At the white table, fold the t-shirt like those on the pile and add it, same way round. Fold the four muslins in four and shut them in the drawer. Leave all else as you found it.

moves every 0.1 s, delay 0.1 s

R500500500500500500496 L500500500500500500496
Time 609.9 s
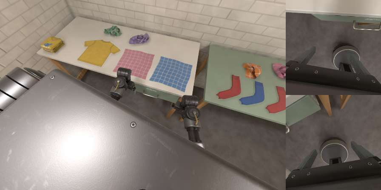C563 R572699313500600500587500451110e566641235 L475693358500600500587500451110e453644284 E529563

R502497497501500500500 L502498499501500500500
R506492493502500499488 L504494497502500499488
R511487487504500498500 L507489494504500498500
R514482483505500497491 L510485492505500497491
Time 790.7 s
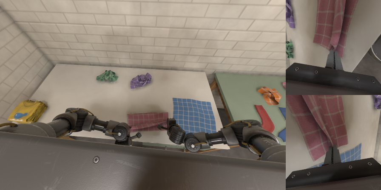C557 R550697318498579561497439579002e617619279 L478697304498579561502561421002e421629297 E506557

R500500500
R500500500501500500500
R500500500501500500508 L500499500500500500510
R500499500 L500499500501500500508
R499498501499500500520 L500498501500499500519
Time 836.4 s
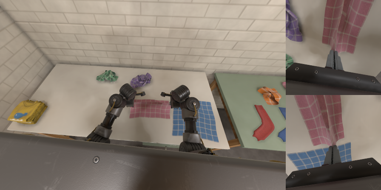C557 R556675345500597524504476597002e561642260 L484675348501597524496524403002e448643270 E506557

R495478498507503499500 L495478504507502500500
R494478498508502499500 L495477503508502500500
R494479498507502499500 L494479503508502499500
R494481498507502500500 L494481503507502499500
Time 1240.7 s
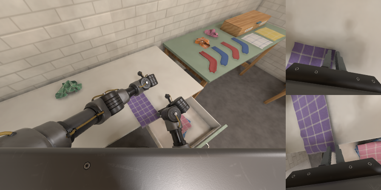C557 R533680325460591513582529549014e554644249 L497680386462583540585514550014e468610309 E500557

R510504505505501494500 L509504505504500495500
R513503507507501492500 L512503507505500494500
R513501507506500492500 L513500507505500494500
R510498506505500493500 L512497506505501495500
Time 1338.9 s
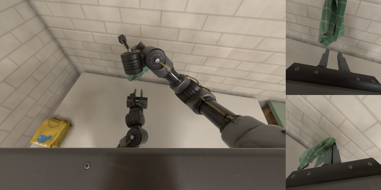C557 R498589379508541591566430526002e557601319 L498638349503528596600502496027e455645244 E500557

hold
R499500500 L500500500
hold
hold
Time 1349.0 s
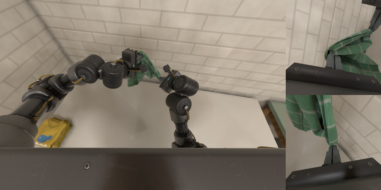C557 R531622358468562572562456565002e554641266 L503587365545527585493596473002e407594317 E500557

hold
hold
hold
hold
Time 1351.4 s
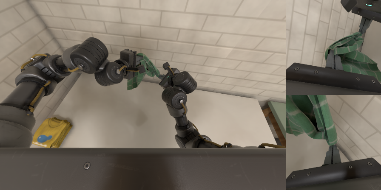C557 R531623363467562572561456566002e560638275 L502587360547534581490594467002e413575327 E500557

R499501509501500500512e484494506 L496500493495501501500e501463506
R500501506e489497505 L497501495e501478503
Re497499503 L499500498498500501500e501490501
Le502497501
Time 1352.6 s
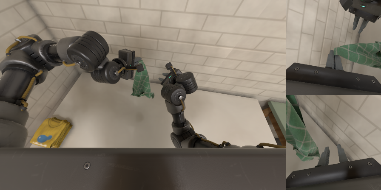C557 R534625364466560572565459564026e554637276 L500587358547540579488591461002e413560330 E500557

R511504491499503505500e503502495
R511505492499503505500e503502495
R512505492499502504500e501503495
R508503495499501503500
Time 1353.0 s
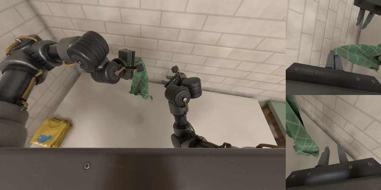C557 R539627360464558573570466562026e554638274 L500587358547540579488591461002e413560330 E500557

hold
hold
hold
hold
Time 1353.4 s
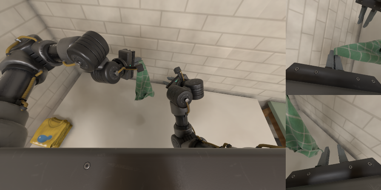C557 R540627359464558573571467562026e554639273 L500587358547540579488591461002e413560330 E500557

hold
hold
R500500499
hold
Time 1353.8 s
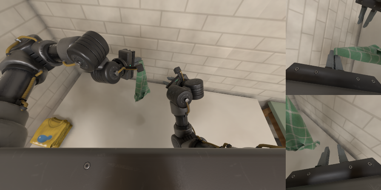C557 R540627359464558573571467562026e554639273 L500587358547540579488591461002e413560330 E500557

hold
hold
hold
hold
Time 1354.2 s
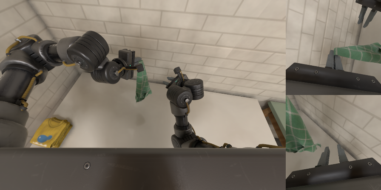C557 R540627359464559573571467562026e554639273 L500587358547540579488591461002e413560330 E500557

hold
R500500500
hold
hold
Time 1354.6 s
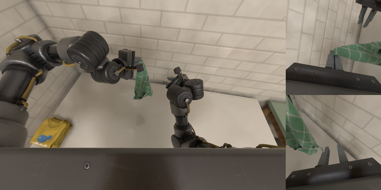C557 R540627359464559573571467562026e554639273 L500587358547540579488591461002e413560330 E500557

hold
hold
hold
hold
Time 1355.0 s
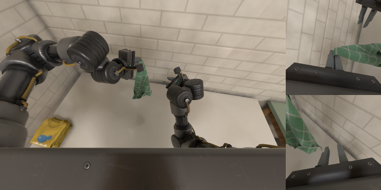C557 R540627359464559573571467562026e554639273 L500587358547540579488591461002e413560330 E500557

hold
hold
hold
hold
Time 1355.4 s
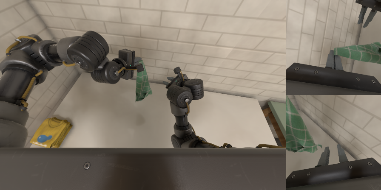C557 R540627359464558573571467562026e554639273 L500587358547540579488591461002e413560330 E500557

hold
hold
hold
hold
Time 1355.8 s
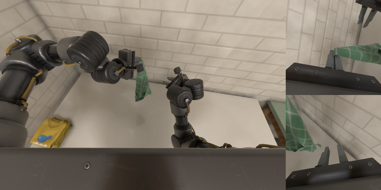C557 R540627359464559573571467562026e554639273 L500587358547540579488591461002e413560330 E500557

hold
hold
hold
hold
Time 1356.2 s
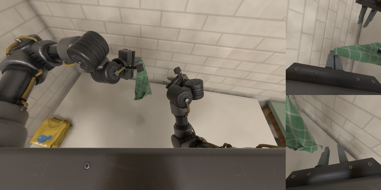C557 R540627359464559573571467562026e554639273 L500587358547540579488591461002e413560330 E500557

hold
hold
hold
hold
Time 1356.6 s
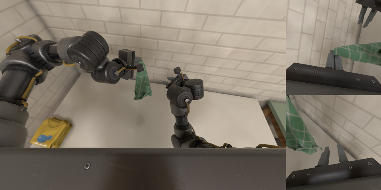C557 R540627359464559573571467562026e554639273 L500587358547540579488591461002e413560330 E500557

hold
hold
hold
hold
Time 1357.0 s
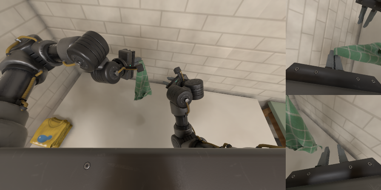C557 R540627359464559573571467562026e554639273 L500587358547540579488591461002e413560330 E500557

hold
hold
hold
hold
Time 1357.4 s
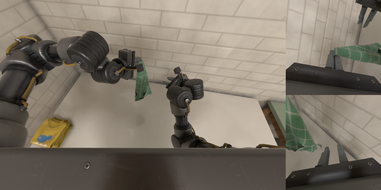C557 R540627359464559573571467562026e554639273 L500587358547540579488591461002e413560330 E500557

hold
hold
hold
hold
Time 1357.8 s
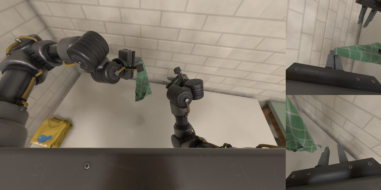C557 R540627359464559573571467562026e554639273 L500587358547540579488591461002e413560330 E500557

hold
hold
hold
hold
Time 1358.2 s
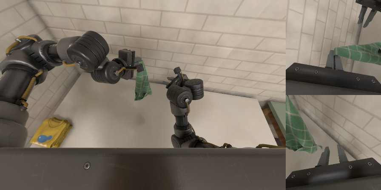C557 R540627359464559573571467562026e554639273 L500587358547540579488591461002e413560330 E500557

hold
hold
hold
hold
hold
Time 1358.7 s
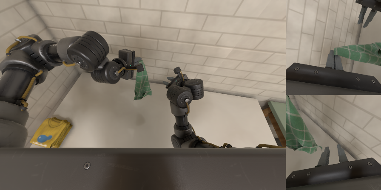C557 R540627359464559573571467562026e554639273 L500587358547540579488591461002e413560330 E500557

hold
hold
hold
hold
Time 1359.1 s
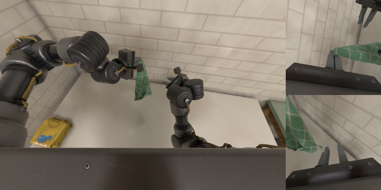C557 R540627359464559573571467562026e554639273 L500587358547540579488591461002e413560330 E500557

hold
hold
hold
hold
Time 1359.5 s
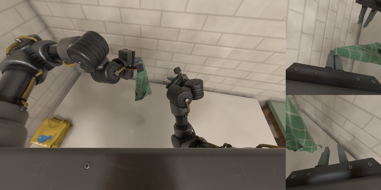C557 R540627359464559573571467562026e554639273 L500587358547540579488591461002e413560330 E500557

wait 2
R500501500500501500500
R500504499499504500500
R500509497497507500500
R500514494496510501500
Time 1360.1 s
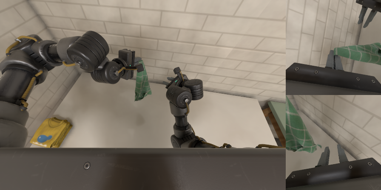C557 R540628359466559573573468560026e555639271 L500587358547540579488591461002e413560330 E500557

R499517492496514502500
R496518490497517503500e505508476
R494517488499518504500e507509472
R490515486502518506500e507508470
